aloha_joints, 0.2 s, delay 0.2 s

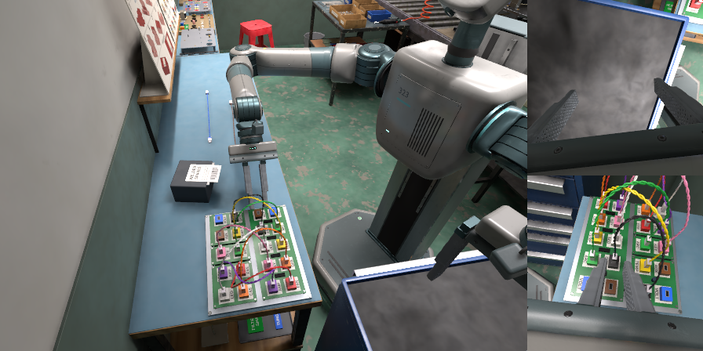R joints 82 49 -84 121 -95 49 0, 573 -68 889, 23 65 -73, 95 -32 1, 27. L joints 128 68 -101 117 -66 106 -130, 452 399 1063, 0 0 -100, 0 -100 0, 128. Torso joints 592. Base. Camera 805 403 1509, -33 -63 -70, -88 47 -1
[2.237, 1.194, -1.755, 2.035, -1.151, 1.849, -2.263, 1.00, 1.434, 0.861, -1.473, 2.109, -1.660, 0.856, 0.001, 0.21, 0.592, 0.000, 0.000, 0.000]

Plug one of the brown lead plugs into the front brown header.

[2.230, 1.197, -1.758, 2.043, -1.159, 1.840, -2.262, 1.00, 1.459, 1.077, -1.409, 2.160, -1.443, 0.882, -0.199, 0.21, 0.597, 0.000, 0.000, 0.001]
